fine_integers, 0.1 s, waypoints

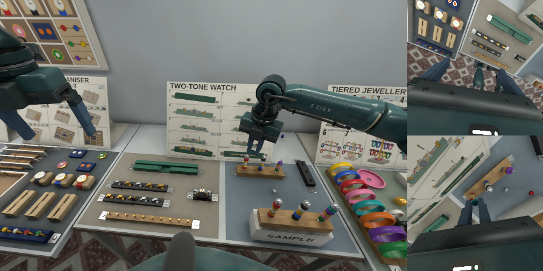R 462 -215 121, 0 0 -100, -63 -77 0, 15. L 403 259 289, 1 0 -100, 0 -100 0, 110. Base. Camera 114 -10 492, 76 -9 -64, -11 -99 0
46225,-21484,12098,-29544,10559,-7,1522,40288,25923,28925,-31384,-15,-111,11000,0,0,0

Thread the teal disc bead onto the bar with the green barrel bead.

44956,-26468,12098,-29646,10594,-36,1097,40285,25924,28929,-31415,-15,-6,11000,15,10,4
